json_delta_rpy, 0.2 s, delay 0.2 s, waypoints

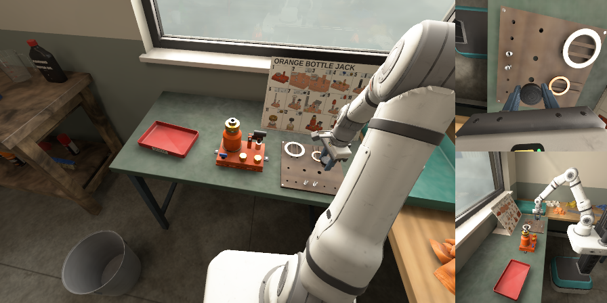R 509 -183 67, 1 1 -100, 99 16 1, 41. Base. Camera 2 155 684, 65 5 -75, 8 -100 0

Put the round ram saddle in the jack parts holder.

{"arm": {"position": {"x": -0.3, "y": -0.7, "z": -8.1}, "rotation": {"roll": -0.2, "pitch": -0.1, "yaw": 0.1}, "grip": 0.26}}
